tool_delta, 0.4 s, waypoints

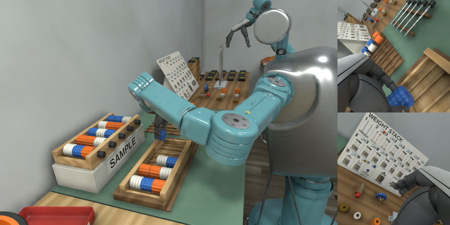R 371 130 1246, 0 100 0, -80 0 60, 96, tips 15 -12 123, 21 106 124, 4 106 125. L -53 355 696, -10 99 5, -34 1 -94, 17, tips 15 -25 124, 15 -69 125, 7 -45 63. Base. Camera 447, -3 37 93, 100 7 0

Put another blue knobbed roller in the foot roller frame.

R500500500 L500579504500498500485t502480494i503521494m500500500
